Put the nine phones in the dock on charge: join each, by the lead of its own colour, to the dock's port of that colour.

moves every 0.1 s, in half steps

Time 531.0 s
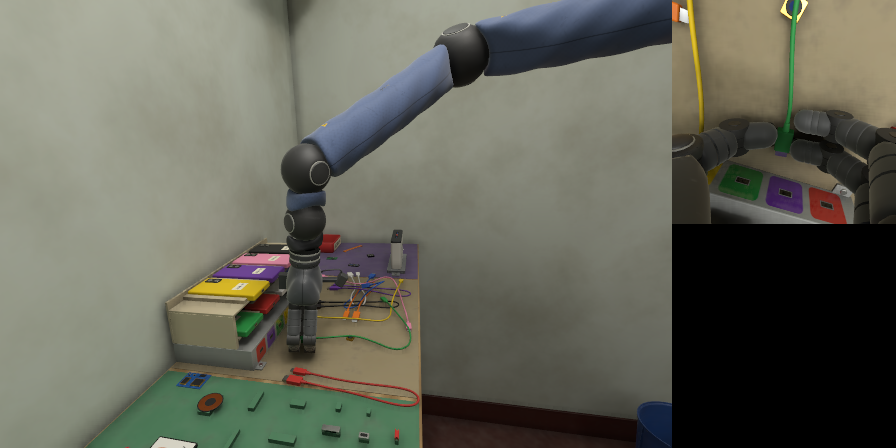C513 R478598405490599507503508400012t500483659i515517660m485516661e569456442

Rt500501500i500496501m500499500
Rt500498500i500496501
Ri500496500m500501499
Ri500495500
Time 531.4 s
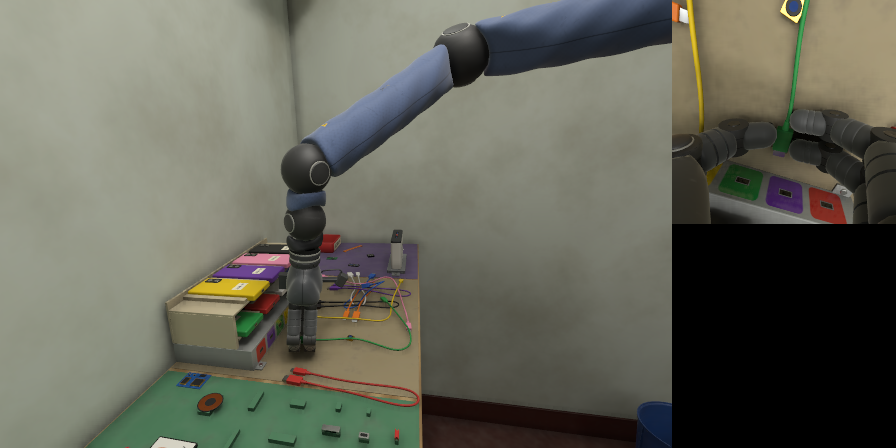C513 R478598405490599507503508400011t500482659i515514660m485516660e569456442

hold
Ri500496501
Ri500496501
Ri500496500
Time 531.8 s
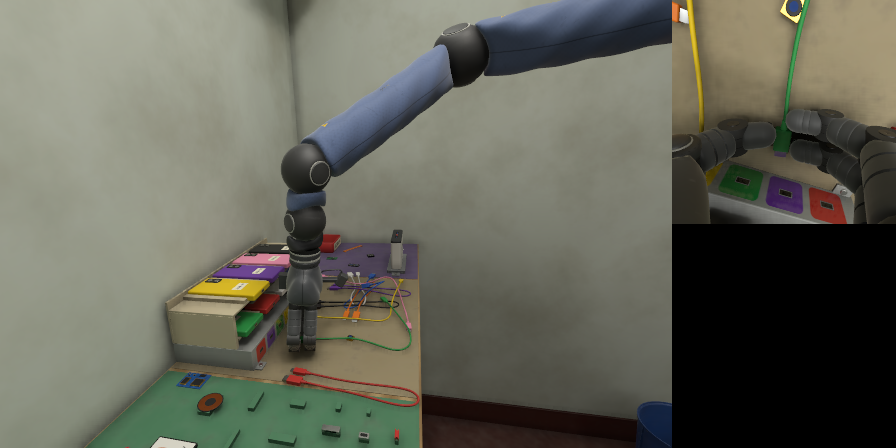C513 R478598405490599507503508400010t500481659i515510660m485517660e569456442

Ri500495500
Ri500495500
hold
Rt500504498i500500499m500498499
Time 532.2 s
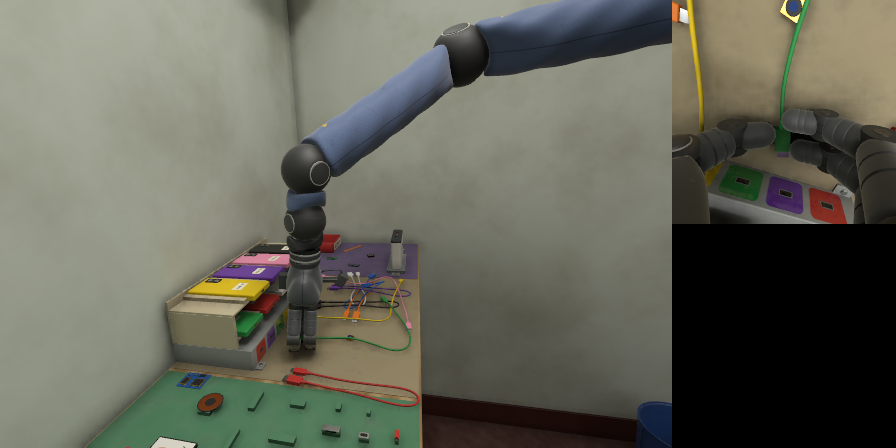C513 R478598405490599508503508400009t500481659i515507660m485517660e569456442

Rt500505498i500499499m500497499
R501498498t500506498i500498499
R501484498t500505498i500497499m500496499
R501468498t500505497
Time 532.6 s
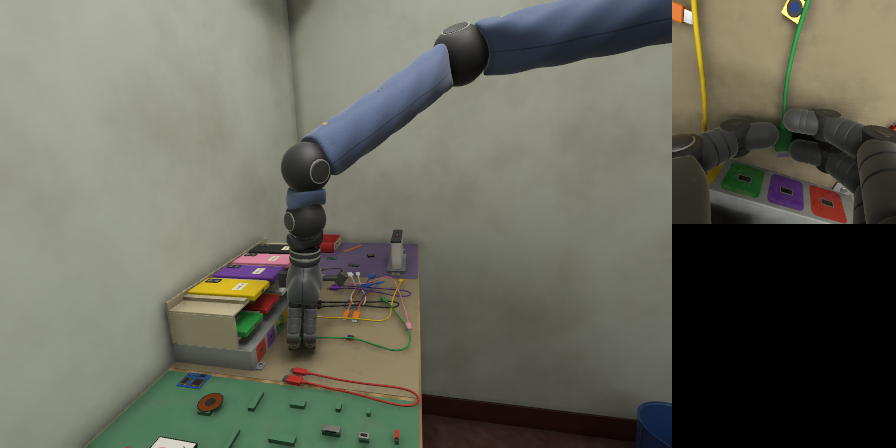C513 R478596405490599508503508400006t500483658i515509660m485515660e569456442

R501458498t500504498
R502462496
R502476496
Rt500506497i500495497m500496498
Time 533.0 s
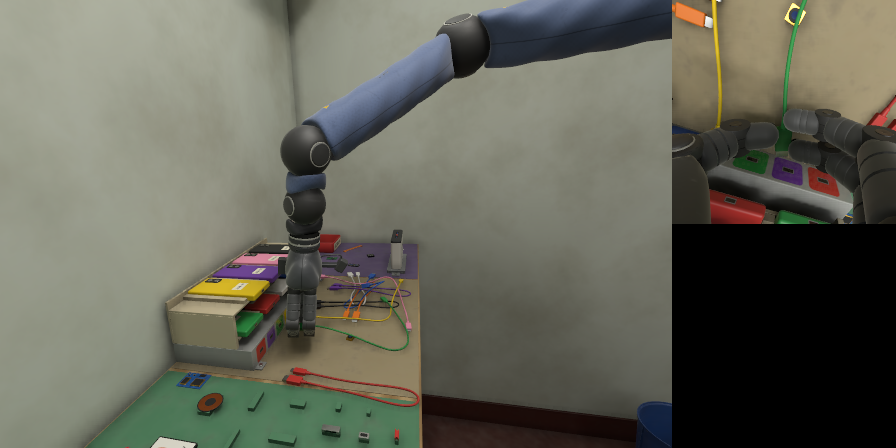C513 R478590405490599508503508400006t500483658i515509661m485515660e570451444

hold
hold
R502498505493510501500t500507497i500493497m500494498
R504498512488520504500
